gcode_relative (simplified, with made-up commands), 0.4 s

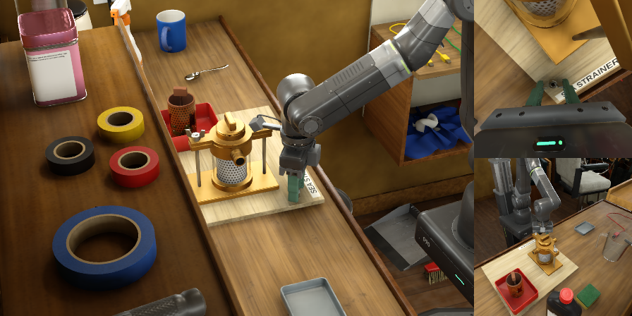R 455 -157 929, 0 -1 -100, -63 -77 1, 38. Base. Camera 1020 999 1959, -28 -75 -59, -93 37 -3

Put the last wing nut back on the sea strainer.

G91 G1 X-0.2 Y-0.2 Z41.8 A0.0 B0.1 C0.5 S28.6
